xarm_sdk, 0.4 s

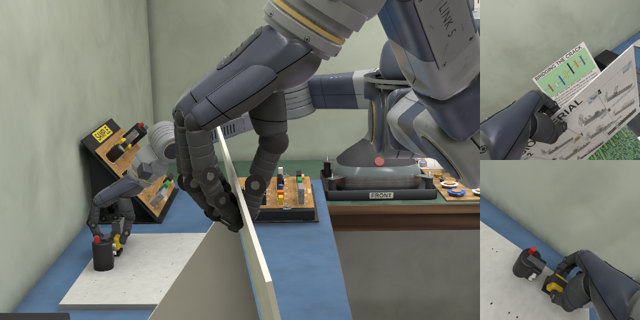R 705 -45 48, 6 2 -100, 97 25 6, 27, tips 15 25 124, 24 67 126, 6 67 125, -10 40 63, -21 39 57. L 170 716 377, -3 -10 -99, -97 -24 5, 0, tips 15 -40 123, 21 -53 125, 4 -50 124, -13 -49 121, -28 -50 109. Base. Camera 7 1209 531, 30 -93 -22, -95 -30 -3
right.set_servo_cartesian([704.7, -44.7, 48.1, 176.4, -0.1, 104.3])
right.set_gripper_position(235)
right.move_thumb(15.0, 25.2, 124.0)
right.move_index(23.7, 66.6, 125.6)
right.move_middle(6.1, 66.9, 124.9)
right.move_ring(-10.2, 40.1, 63.0)
right.move_little(-21.1, 38.9, 56.8)
left.set_servo_cartesian([170.2, 715.6, 376.6, 176.8, -5.0, -76.0])
left.set_gripper_position(0)
left.move_thumb(15.4, -40.0, 123.4)
left.move_index(21.4, -52.6, 124.8)
left.move_middle(3.7, -50.4, 123.8)
left.move_ring(-12.5, -48.5, 121.4)
left.move_little(-27.9, -49.7, 109.4)
base.move(0.0, 0.0, 0.0)

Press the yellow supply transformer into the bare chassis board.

right.set_servo_cartesian([704.0, -47.8, 74.6, 176.3, -0.1, 104.2])
right.set_gripper_position(102)
right.move_thumb(17.0, 49.5, 116.4)
right.move_index(21.7, 52.1, 121.1)
right.move_middle(5.6, 55.7, 120.4)
right.move_ring(-10.1, 40.6, 58.3)
right.move_little(-20.9, 39.5, 53.2)
left.set_servo_cartesian([170.3, 715.5, 377.4, 176.9, -5.0, -76.0])
left.move_thumb(17.4, -73.8, 104.4)
left.move_index(19.2, -31.2, 113.6)
left.move_middle(4.8, -40.9, 117.8)
left.move_ring(-11.2, -44.5, 120.2)
left.move_little(-27.8, -49.7, 109.4)
base.move(-0.1, -0.2, 0.0)
